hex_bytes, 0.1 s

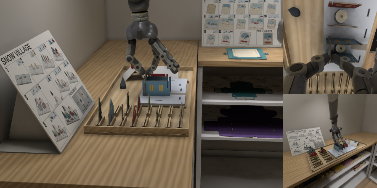R 5 419 1587, 7 100 -1, 99 -7 -12, 1, tips 0 -12 175, 30 109 170, 0 12 178, -30 107 171. Base. Camera 531, -1 31 95, 100 2 0

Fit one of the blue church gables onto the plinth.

800800800800800800F088007D380080082D7DC8008238008008397D6800800800
